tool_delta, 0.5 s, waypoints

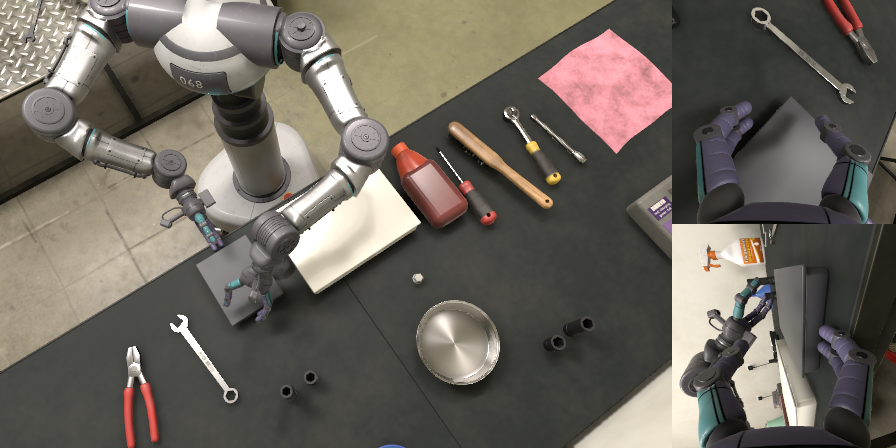R -233 923 305, 55 21 -81, -12 98 17, 58, tips 0 -36 96, 8 34 97, -8 34 97. L -167 915 175, -39 71 -59, -92 -24 32, 52, tips 0 32 96, 8 -31 97, -8 -31 97. Camera 965, 0 94 35, 100 0 0

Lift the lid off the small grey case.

R501494509501499501501t500498500i500502499m500503499 L487504506500500500499t500499500i500500500m500500500
